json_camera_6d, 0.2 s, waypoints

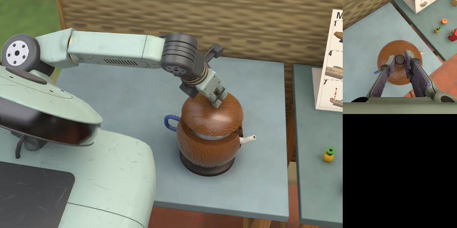R 103 -49 1286, 35 30 89, 72 52 -46, 24. Base. Camera 1147, 3 -68 -73
{"arm": {"position": [0.103, -0.049, 1.286], "rotation": [0.601, -0.799, 0.030, 0.717, 0.523, -0.461], "gripper": 0.024}, "base": [0.000, 0.000, 0.000]}

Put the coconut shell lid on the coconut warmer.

{"arm": {"position": [0.102, -0.047, 1.288], "rotation": [0.604, -0.797, 0.029, 0.714, 0.524, -0.464], "gripper": 0.015}, "base": [0.000, 0.000, 0.000]}
